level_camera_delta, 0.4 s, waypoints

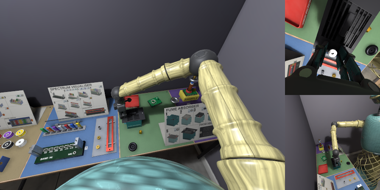R -153 719 488, 0 100 0, 30 0 -95, 36. Base. Head 6 46. Camera 849, 0 72 70, 100 0 0

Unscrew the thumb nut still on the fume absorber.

R499500500499596500500 B500500500 E501500
